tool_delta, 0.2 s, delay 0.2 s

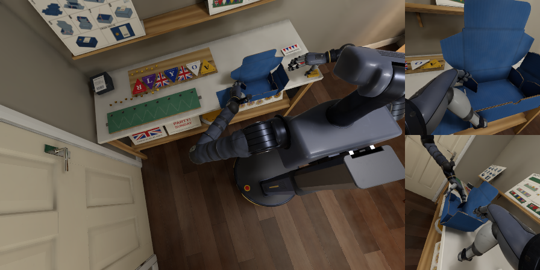R 459 918 671, -44 90 2, -90 -44 6, 96, tips 15 -12 123, 21 106 124, 4 107 125, -12 107 122, -28 104 102. L 162 1002 608, 57 74 34, 30 20 -93, 96, tips 15 14 121, 21 -109 122, 4 -109 124, -12 -110 120, -28 -107 100. Base. Camera 1806, -10 94 32, 99 10 0

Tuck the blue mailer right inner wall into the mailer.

R486476535481507487500t500500500i500500500r500500500l500501500 L494501506497499498491t500488503i499506502m500503501r500505501l500504503 B500500500
